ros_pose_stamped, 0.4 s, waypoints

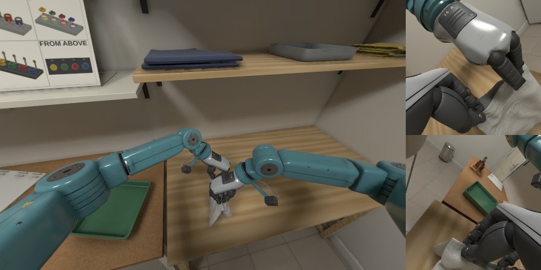R 361 -124 164, 1 2 -100, 24 97 2, 0, tips 15 34 125, 21 48 125, 6 48 126. L 444 -145 163, -1 -3 -100, 25 97 -3, 0, tips 15 -33 124, 21 -45 124, 5 -43 124. Base. Head -12 38. Camera 147 -18 632, 77 -16 -62, -21 -98 0
right_pose: {position: {x: 0.3606, y: -0.1237, z: 0.1638}, orientation: {x: 0.123, y: 0.992, z: 0.012, w: 0.002}}
right_gripper: {position: 0.0000}
right_thumb: {thumb_x: 0.0147, thumb_y: 0.0339, thumb_z: 0.1253}
right_index: {index_x: 0.0206, index_y: 0.0481, index_z: 0.1249}
right_middle: {middle_x: 0.0062, middle_y: 0.0481, middle_z: 0.1260}
left_pose: {position: {x: 0.4435, y: -0.1449, z: 0.1634}, orientation: {x: -0.124, y: -0.992, z: 0.014, w: 0.001}}
left_gripper: {position: 0.0000}
left_thumb: {thumb_x: 0.0153, thumb_y: -0.0325, thumb_z: 0.1237}
left_index: {index_x: 0.0209, index_y: -0.0452, index_z: 0.1239}
left_middle: {middle_x: 0.0046, middle_y: -0.0435, middle_z: 0.1239}
base: {forward: 0.0000, left: 0.0000, turn_left: 0.000}
head: {pan: -0.209, tilt: 0.664}

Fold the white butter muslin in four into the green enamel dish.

right_pose: {position: {x: 0.3606, y: -0.1235, z: 0.1772}, orientation: {x: 0.123, y: 0.992, z: 0.012, w: 0.002}}
right_thumb: {thumb_x: 0.0187, thumb_y: 0.0680, thumb_z: 0.1099}
right_index: {index_x: 0.0188, index_y: 0.0279, index_z: 0.1146}
right_middle: {middle_x: 0.0048, middle_y: 0.0367, middle_z: 0.1195}
left_pose: {position: {x: 0.4438, y: -0.1447, z: 0.1773}, orientation: {x: -0.123, y: -0.992, z: 0.013, w: 0.001}}
left_thumb: {thumb_x: 0.0180, thumb_y: -0.0601, thumb_z: 0.1126}
left_index: {index_x: 0.0183, index_y: -0.0277, index_z: 0.1153}
left_middle: {middle_x: 0.0053, middle_y: -0.0372, middle_z: 0.1197}
head: {pan: -0.212, tilt: 0.664}
